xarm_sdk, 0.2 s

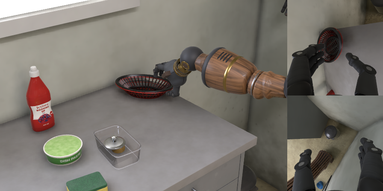R 693 -251 205, 15 36 -92, 50 -83 -24, 126, tips 0 -75 145, 23 74 147, 0 74 147, -23 74 147. L 687 476 85, 72 -15 -67, -66 13 -74, 58, tips 0 39 145, 23 -37 147, 0 -38 146, -23 -37 147. Camera -275 1298 702, 71 -53 -47, -61 -79 -3
right.set_servo_cartesian([692.7, -251.2, 204.9, -165.5, -18.0, 26.7])
right.set_gripper_position(850)
right.move_thumb(0.0, -75.3, 145.1)
right.move_index(23.0, 73.6, 146.7)
right.move_middle(0.0, 73.6, 146.7)
right.move_ring(-23.0, 73.6, 146.7)
left.set_servo_cartesian([687.5, 476.4, 84.9, -132.3, -0.5, -101.3])
left.set_gripper_position(393)
left.move_thumb(0.0, 38.6, 144.9)
left.move_index(23.0, -37.1, 146.9)
left.move_middle(0.0, -37.5, 146.5)
left.move_ring(-23.0, -37.3, 146.7)

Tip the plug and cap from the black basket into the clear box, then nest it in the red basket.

right.set_servo_cartesian([693.1, -252.4, 204.9, -165.5, -18.0, 26.6])
left.set_servo_cartesian([669.8, 479.2, 99.5, -132.3, -0.5, -101.5])
left.set_gripper_position(401)
left.move_thumb(0.0, 39.9, 144.9)
left.move_index(23.0, -36.9, 146.5)
left.move_middle(0.0, -38.1, 146.3)
left.move_ring(-23.0, -37.5, 146.5)
